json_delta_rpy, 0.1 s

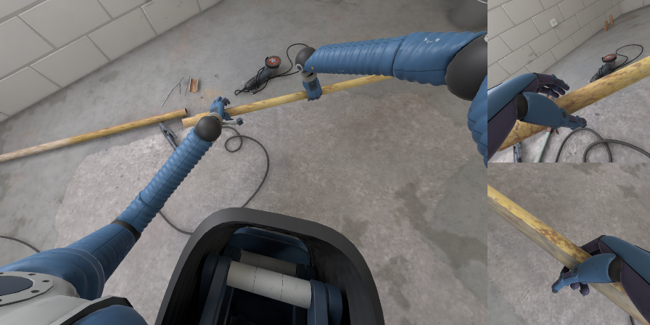R 964 -99 213, 54 0 -84, -70 -55 -45, 0, tips 14 23 145, 19 46 130, 6 27 104, -8 24 95. L 702 249 300, 33 -18 -93, -87 -45 -22, 73, tips 17 -27 148, 23 -115 141, 6 -115 143, -10 -116 137. Camera 283 21 957, 31 18 -93, 20 -97 -12

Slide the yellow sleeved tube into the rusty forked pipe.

{"left": {"position": {"x": 0.2, "y": -0.1, "z": -0.3}, "grip": 0.64}}
